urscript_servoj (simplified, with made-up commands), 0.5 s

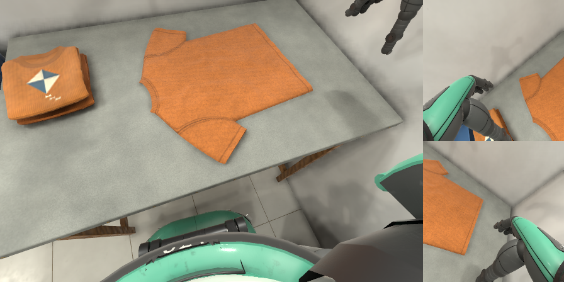R joints 47 125 -35 124 107 -43 16, 438 -420 995, 0 0 -100, 100 0 0, 96, tips 15 -12 123, 21 106 124, 4 106 125, -13 107 122, -28 104 102. L joints 111 31 -68 94 66 -98 57, 585 76 1106, 0 0 -100, -100 0 0, 96, tips 15 12 123, 21 -106 124, 4 -106 125, -12 -107 122, -28 -104 102. Torso joints 188. Base. Head -14 53. Camera 166 -18 1212, 41 -15 -90, -24 -97 5
right: servoj([0.8265, 2.1791, -0.6192, 2.1648, 1.8635, -0.7485, 0.2742])
right: rq_move(0)
right: set_thumb([0.015, -0.012, 0.123])
right: set_index([0.021, 0.106, 0.124])
right: set_middle([0.004, 0.106, 0.125])
right: set_ring([-0.013, 0.107, 0.122])
right: set_little([-0.028, 0.104, 0.102])
left: servoj([1.9348, 0.5396, -1.1849, 1.6392, 1.1603, -1.7091, 0.9899])
left: rq_move(0)
left: set_thumb([0.015, 0.012, 0.123])
left: set_index([0.021, -0.106, 0.124])
left: set_middle([0.004, -0.106, 0.125])
left: set_ring([-0.012, -0.107, 0.122])
left: set_little([-0.028, -0.104, 0.102])
set_torso([0.188])
set_base([0.000, 0.000, 0.0000])
set_head([-0.2485, 0.9216])

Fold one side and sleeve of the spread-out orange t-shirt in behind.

right: servoj([0.8414, 2.1910, -0.6297, 2.1753, 1.8706, -0.7463, 0.2700])
left: servoj([1.9371, 0.5454, -1.1812, 1.6538, 1.1634, -1.7155, 0.9968])
set_base([0.029, -0.001, -0.0240])
set_head([-0.2474, 0.9198])
